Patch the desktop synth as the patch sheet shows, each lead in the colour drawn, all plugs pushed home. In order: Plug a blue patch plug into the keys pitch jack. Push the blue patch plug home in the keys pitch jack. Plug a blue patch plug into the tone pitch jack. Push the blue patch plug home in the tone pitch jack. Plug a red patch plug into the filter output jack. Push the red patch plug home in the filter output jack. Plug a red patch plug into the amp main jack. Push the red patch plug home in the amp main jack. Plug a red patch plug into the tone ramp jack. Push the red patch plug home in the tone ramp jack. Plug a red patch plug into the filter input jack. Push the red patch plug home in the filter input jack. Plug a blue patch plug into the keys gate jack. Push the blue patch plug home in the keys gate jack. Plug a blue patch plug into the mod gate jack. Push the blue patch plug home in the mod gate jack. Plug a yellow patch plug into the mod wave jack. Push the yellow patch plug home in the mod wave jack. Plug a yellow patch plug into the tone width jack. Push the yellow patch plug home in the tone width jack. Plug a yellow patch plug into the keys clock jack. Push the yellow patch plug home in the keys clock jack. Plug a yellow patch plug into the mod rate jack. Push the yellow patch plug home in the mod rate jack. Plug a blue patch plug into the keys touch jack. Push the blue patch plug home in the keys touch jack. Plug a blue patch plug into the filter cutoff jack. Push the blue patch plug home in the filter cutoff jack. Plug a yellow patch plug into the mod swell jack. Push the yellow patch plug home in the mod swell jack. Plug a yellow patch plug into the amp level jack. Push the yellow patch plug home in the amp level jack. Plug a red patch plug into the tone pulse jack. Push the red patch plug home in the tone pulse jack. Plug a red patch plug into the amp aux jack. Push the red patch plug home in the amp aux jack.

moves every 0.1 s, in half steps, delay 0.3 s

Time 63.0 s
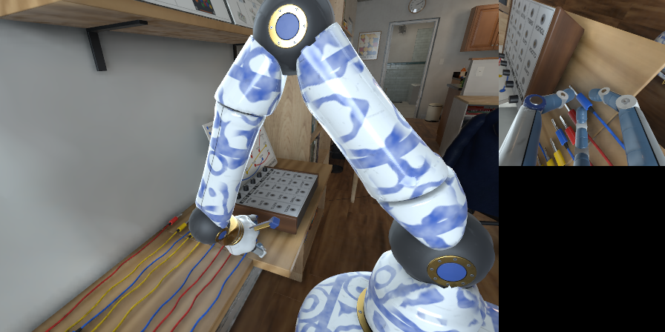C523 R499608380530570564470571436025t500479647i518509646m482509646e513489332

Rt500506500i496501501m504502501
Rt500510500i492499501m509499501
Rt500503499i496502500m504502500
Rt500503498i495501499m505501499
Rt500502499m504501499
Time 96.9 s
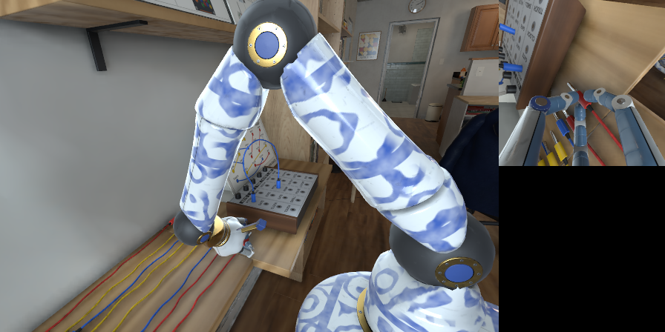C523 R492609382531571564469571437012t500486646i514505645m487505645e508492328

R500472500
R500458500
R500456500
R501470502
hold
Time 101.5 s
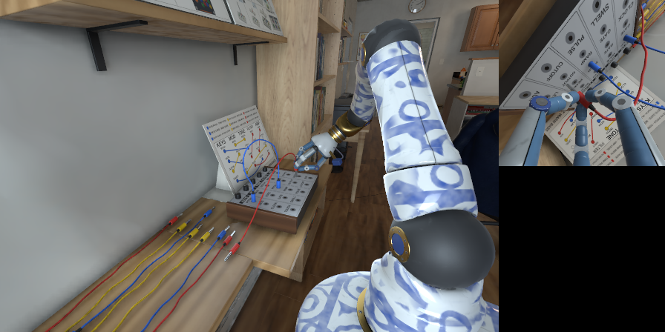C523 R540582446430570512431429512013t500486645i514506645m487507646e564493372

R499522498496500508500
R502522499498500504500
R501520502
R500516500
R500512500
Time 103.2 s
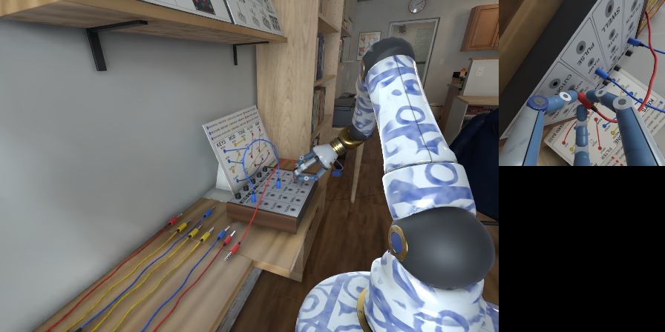C523 R540590445424564509437423515019t500482646i515509646m485509646e567500379

R496496501498500478500
R493494501494502464500
R490494500493500455500
R488494501493500449500
R488494501494500447500
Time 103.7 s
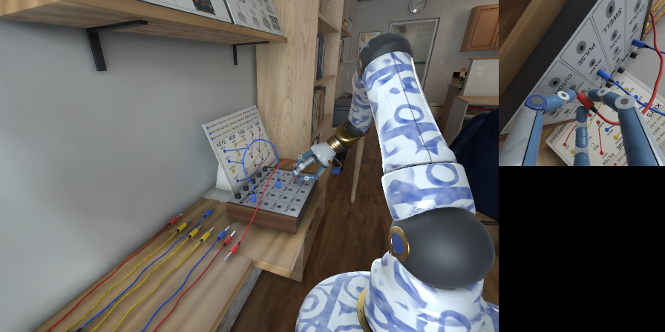C523 R540590445434575508427434517023t500480646i517510646m483510647e562496376

R488494501494500447500e423496479
R488494501494500447500
R488496501493502449500
R491496502494502454500
R494498502496500465500t500505500i496498500m505497500
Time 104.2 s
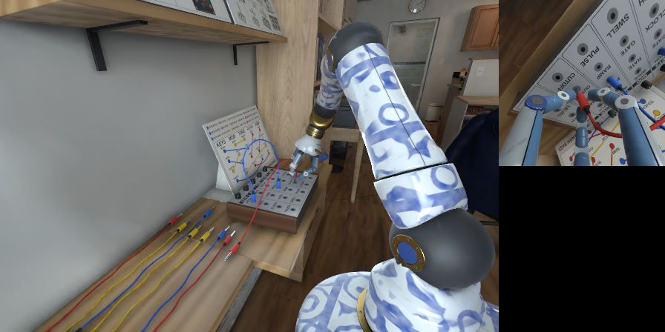C523 R538589446475597503405475519023t500480646i517510646m482510647e544494370

R496500501498500481500
Rt500505500m505497499
Rt500505500i496498500m505497499
Rt500505500i496498500m505498500
Rt500499500m500501500
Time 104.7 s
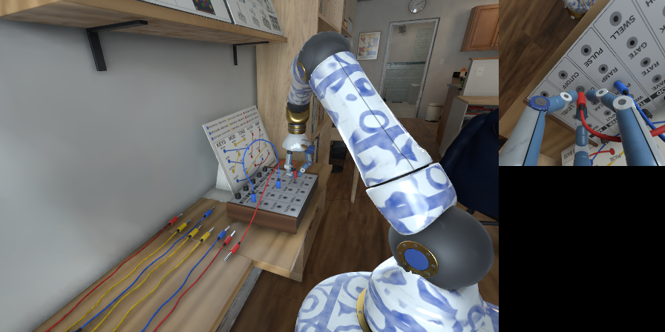C523 R537588446500600500402500520014t500485647i514508646m487507647e534497369

Rt500505497i495497497m506497496
Rt500518490i480488486m521488485
Rt500525485i472484478m529483478
Ri473485479
R500502500i474485480
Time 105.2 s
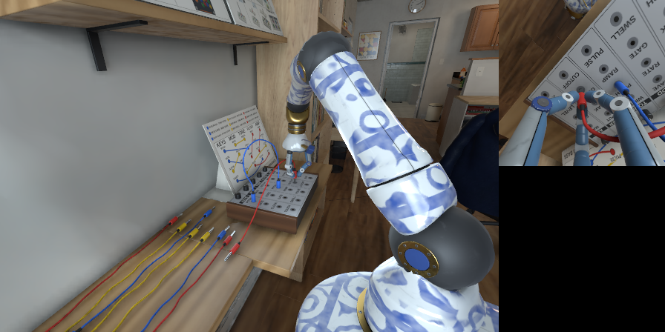C523 R537588446500600500402500520009t500488646i511506646m489506646e534497369

R500508500
R500516500t500524485i472484478m528483477
R500524497t500526483i469482474m531482474
R500528497t500529480i467480470m534480469
R500528500t500530479i466480468m535479467
R499532498
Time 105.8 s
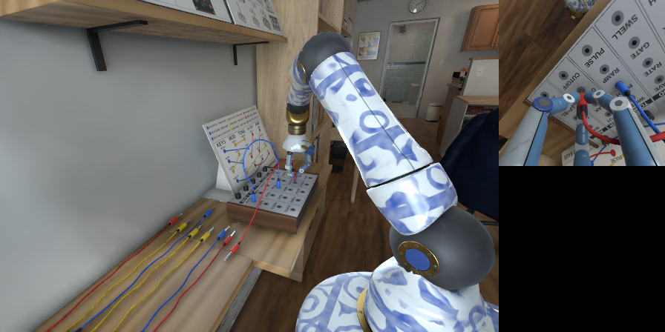C523 R538591446500600500402500520007t500489646i510506645m490506645e534497370

R499532498
R499522498
R499520498
R499520498497500500500
hold
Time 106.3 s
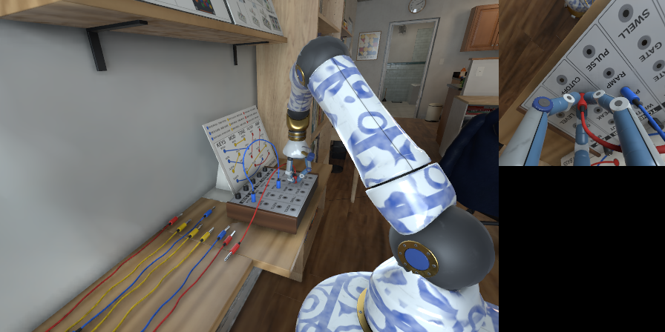C523 R538594446500600501402500520006t500489645i510506645m490506645e534499371

hold
R499510498
R499500498500500500500i467480470m535480469
R500500500t500521487i474485480m527485479
Rt500505496i492495494m509495494
Rt500492501i506503501m494503501
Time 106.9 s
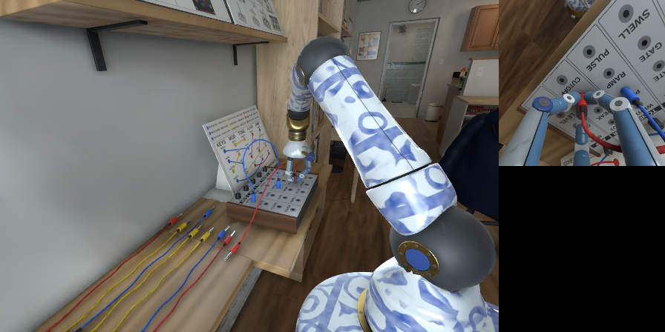C523 R538594446500600501402500520006t500489646i510506645m490506645e534498371

Rt500491501i508504501m492505501
Rt500491501i509505502m491505501
Rt500496500i505503501m495503501
Ri501501500m499501500
R500498500
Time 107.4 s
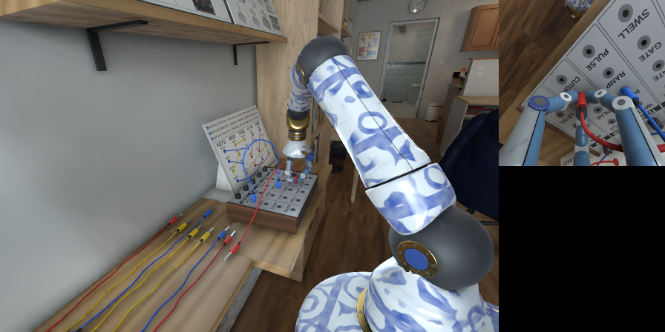C523 R538594446500600501402500519020t500481646i515509646m485509646e534498371

R502494499500500503500
R504490499502500509500
R506484498503500520500
R509478498506500531500
R512472499508500542500
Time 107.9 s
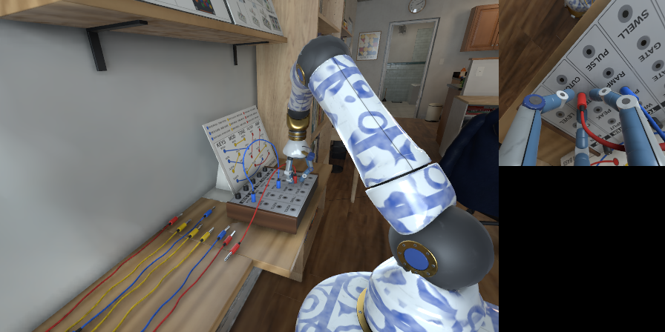C523 R538593446498600501402498520026t500479646i518511646m482511646e535497371

R513472497508500549500
R516472498511500553500
R519470498511500553500e565492502
R529456495509500544500
R537442492506498533500
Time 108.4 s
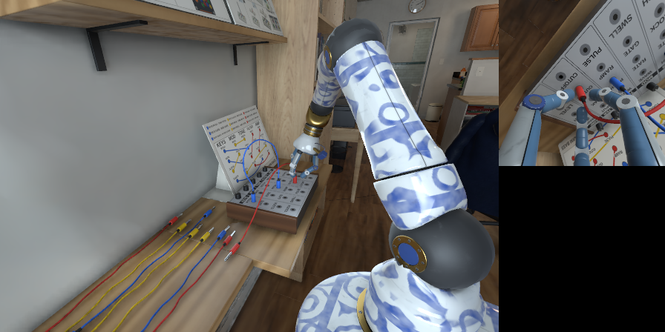C523 R540586445459591508411459518026t500479646i518511646m482511646e552491369

R542424485503498520500
R545408483500500510500
R544396475492502503500
R538394470484506500500
R521404466470514498500
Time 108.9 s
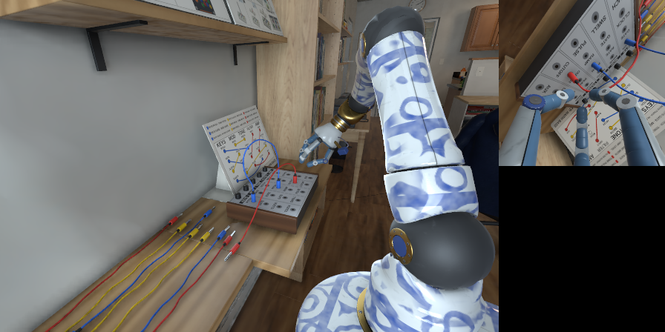C523 R549568443438577512425436516026t500479646i518511646m482511646e563487364

R501418456457520493500
R474448444447524491500
R449472431443528489500
R428490422439530484500
R417500417440530481500
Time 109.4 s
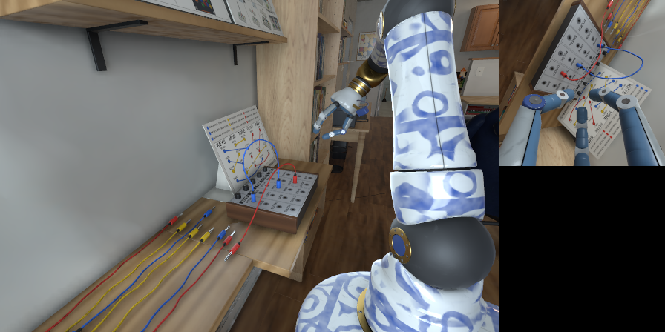C523 R554546433441581500426446540026t500479646i518511646m482511646e563482356

R413506415441530480500
R412506414441530477500
R412504414443530473500
R413508415444530470500
R414520423445530469500
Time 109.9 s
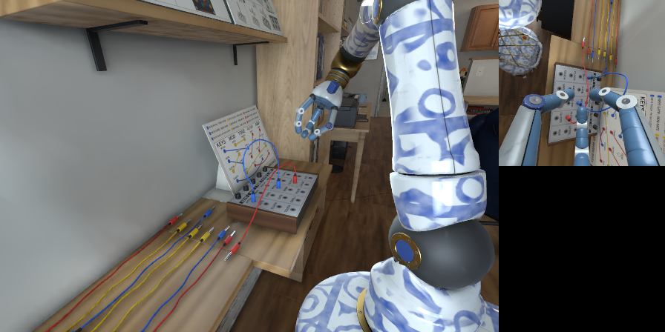C523 R534544410450582472439489579026t500479646i518511646m482511646e555478347

R417536436448530467500
R420558453453530466500
R423576466458530466500e445526533
R427592476467534468500e440530534
R431598483477534470500
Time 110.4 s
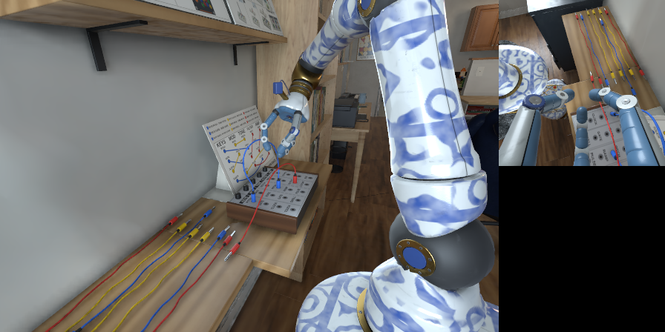C523 R511550390461575446469544584026t500479646i518511646m482511646e546479347

R437600488481534469500
R447602494482536471500
R464600506485534474500
R483594514488528479500
R498580520492520483500
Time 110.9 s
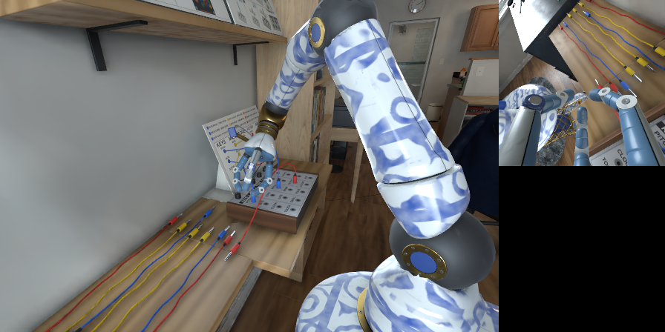C523 R493575384465570438511569572026t500479646i518511646m482511646e531489357

R506564521497512490500
R507544515499506496500
R505524509
R502510503
hold
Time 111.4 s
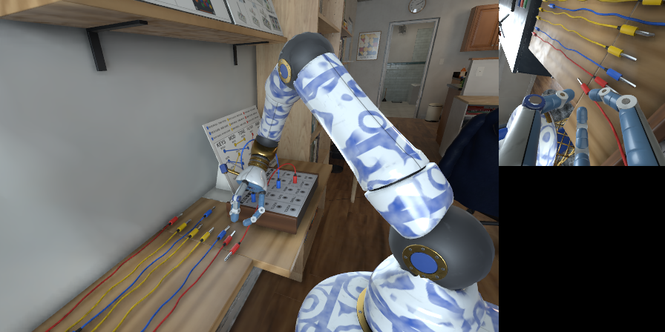C523 R490597388464570438535571561026t500479646i518511646m482511646e524500366

hold
hold
hold
R497506487502502499500
R492512471502504499500
R488516461500506500500
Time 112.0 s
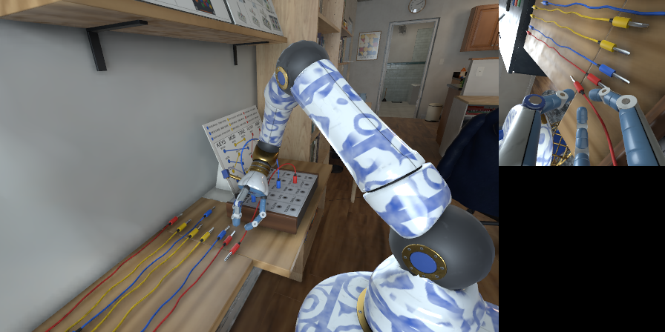C523 R490599388464570439536571561026t500479646i518511646m482511646e524500367

R488520459500506500500
R490522462500506500500
R494522469
R499522483500502500500
R502522493
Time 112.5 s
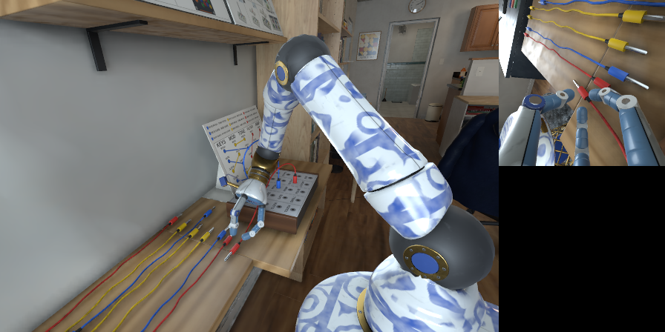C523 R488604379461571441539571559026t500479646i518511646m482511646e523498363

R503520498
R500518500i501501501
Ri501501501m499502501
Rt500502501i499502502m501503502
R498506497t500507501i495500502m506501502
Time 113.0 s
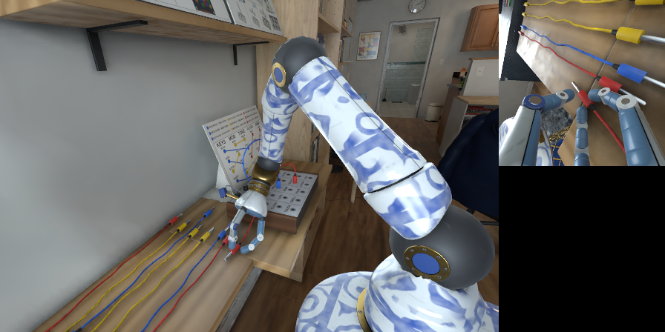C523 R488608376461571441539571559024t500479646i518509645m483508645e522500364

Rt500504500i498502501m502503501
Rt500504498i495501499m505501499
Rt500504498i495501499m505501499
hold
hold
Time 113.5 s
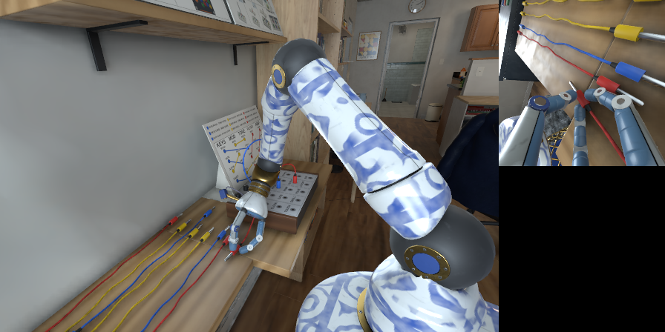C523 R488609377461571441539571559015t500484647i514505646m485504645e521500364

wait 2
R499500498
R499498498t500501500
Ri496501499
R500496500
R500486500
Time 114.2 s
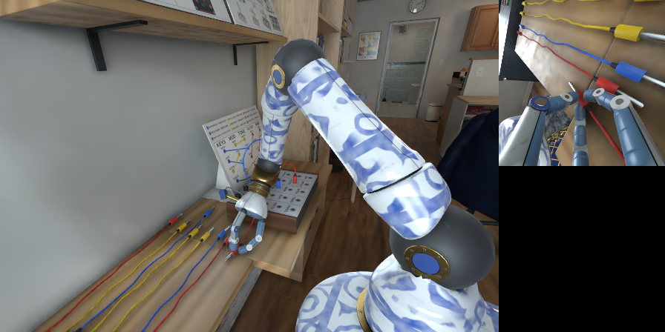C523 R488609376461571441539571559012t500486645i513505646m487504646e521500364

R500472500
R502460499
R502456499
R500470500
R500488500
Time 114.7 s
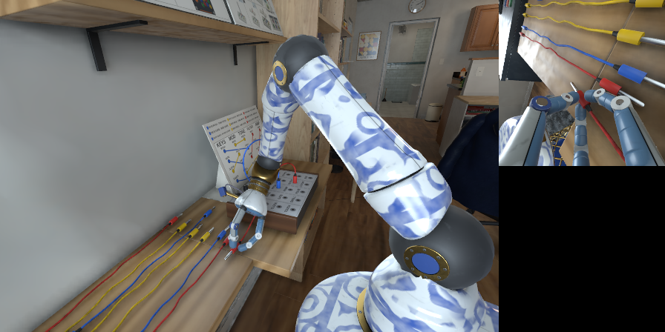C523 R488603376461571441539571559012t500487646i513506646m487505646e523496362

hold
hold
R500492500
R500482500501498502500
R503466500507496505500
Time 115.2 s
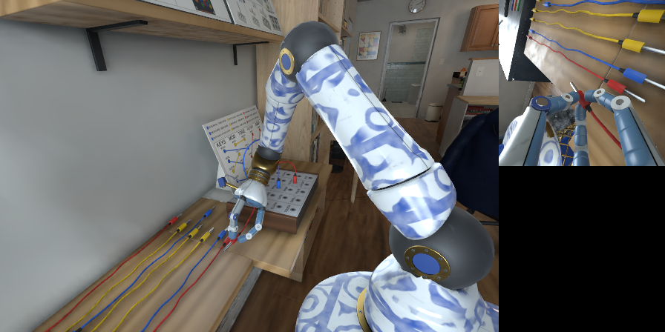C523 R488600376461571441539571559012t500487646i513506646m487505646e525494360

R510448500513490510500
R530434502521482517500
R549426505529476523500
R573426509535470528500
R591432515539464530500
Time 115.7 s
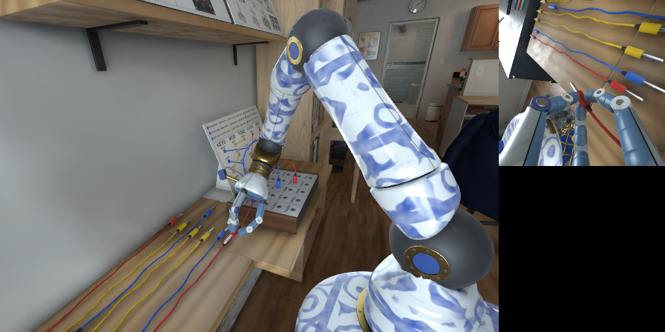C523 R489591377460573444532568566012t500487646i513506646m487505646e531487353

R592446532541462529500
R588460551541462526500
R581476574543462525500
R572488591544462524500
R570496603544460521500
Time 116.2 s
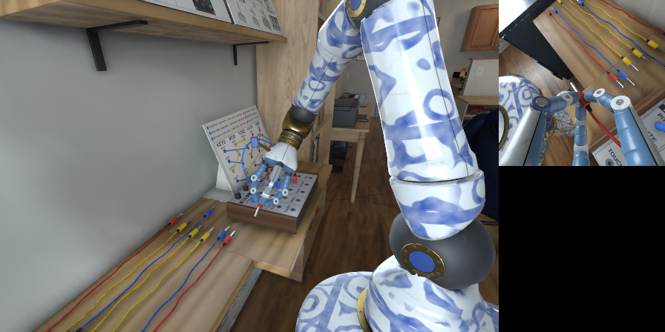C523 R511573383454578458492543590012t500487646i513506646m487505646e549477343

R566500603544460521500
R567502605546460520500
R568502607548462519500e514532560
R566500606548462516500
R566500606550462515500
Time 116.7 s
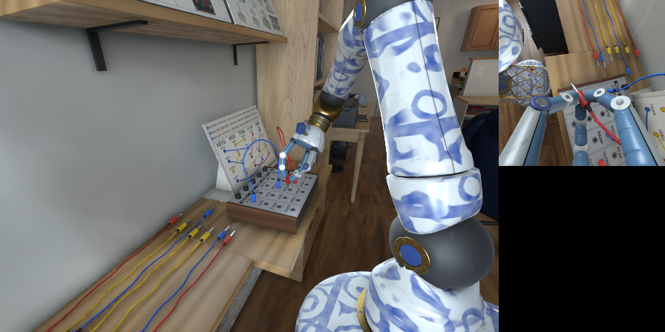C523 R529571409449581473452499588012t500487646i513506646m487505646e552482356

R563502606551462513500
R552502602551462510500
R521502598553462509500
R488504591550464509500
R450506585546468507500
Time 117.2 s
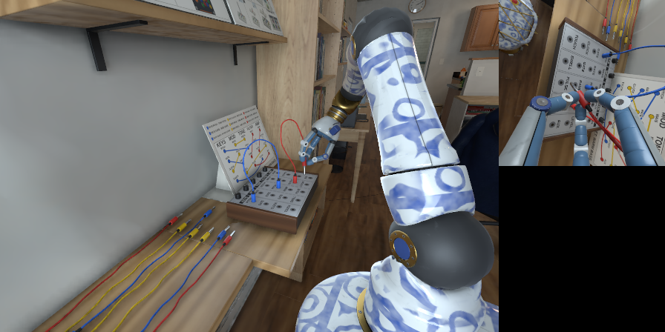C523 R547571438444582489428458555012t500487646i513506646m487505646e560493372

R424508578541472504500
R418514564530480502500
R426522555520488502500
R448530541511496501500
R470534523
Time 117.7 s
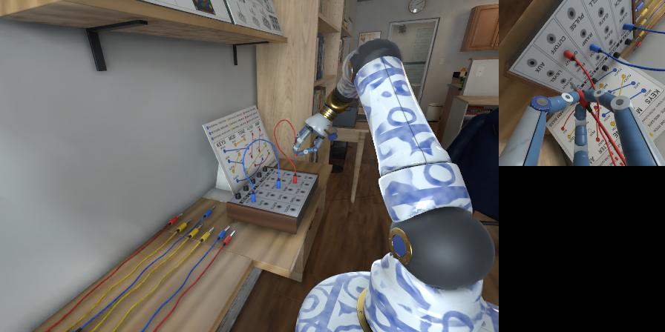C523 R535573462440580504420440506012t500487646i513506646m487505646e560503382

R486530508
R494522502
R498510501t500501500
R500504500
Ri495499499m504500499
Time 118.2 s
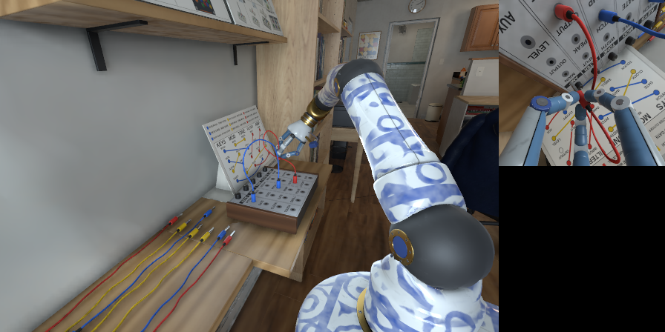C523 R527580468440580506420440502012t500487646i513506646m487505646e557509386

hold
Ri495499498m505499498
Rt500501500i495499498
hold
hold
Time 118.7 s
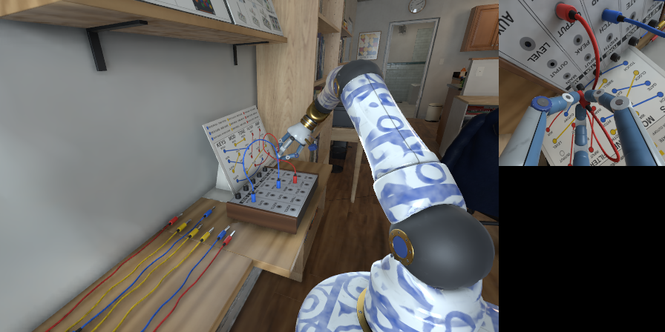C523 R527581468440579507420439502011t500488646i513505647m486506646e557509386

R498508501498500501500
R498518501496500501500i495499498
R498522501t500501499
R498522501
R500520500
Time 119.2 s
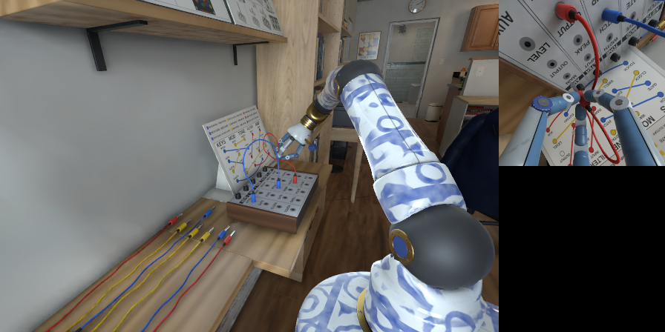C523 R527582468439579506421439503011t500488646i513505646m487506646e557510387

R500518500
R500516500
R500514500
R500508500
R500504500499500498500
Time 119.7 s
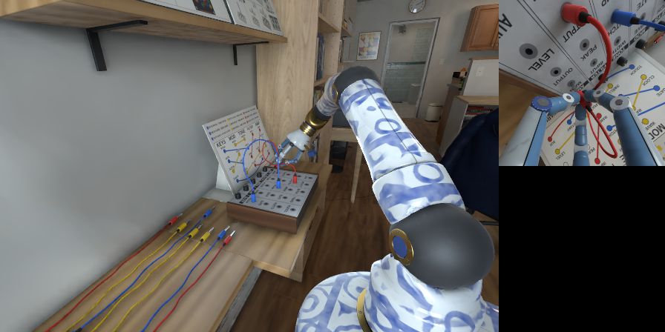C523 R526588468439579505421439503010t500488645i513505646m487506646e557512388

hold
hold
hold
Rt500498501i497500499m503500499
Rt500494502i502502500m499502500
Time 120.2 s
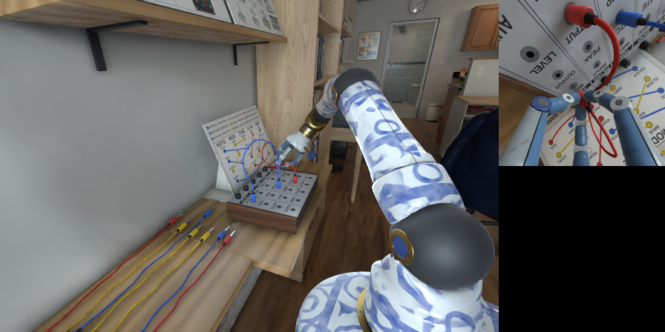C523 R527589468440580505420440503010t500489645i512506646m486506646e557513388

Rt500492501i504504500m497504500
Rt500494501i504504500m497503500
Ri504503500m497503500
R499498498500500497500i502501500m498501500
R497498500499500486500e473496495
R493496501498500471500
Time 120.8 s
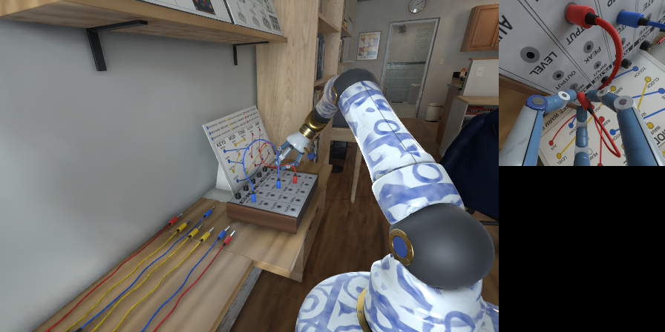C523 R526590468440580505420440503023t500481647i517510646m483510646e557513389

R490496500496500460500
R490496500496500452500
R488496501496500450500
R488496501496500450500
R491496502497502454500m501500500
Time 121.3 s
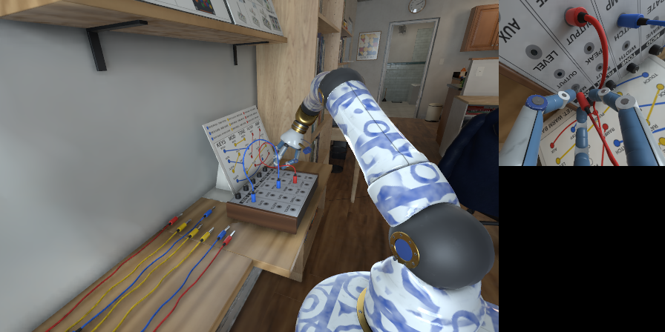C523 R526589468464593503407464504024t500481647i517510646m482510646e546513387

R493498501496502462500t500503500i498499500m502499500
R494500499497500477500t500505500i496498500m504498500
Rt500505500i496498500
Rt500505500i496498500m504498500
Rt500505500i496497500m504498500
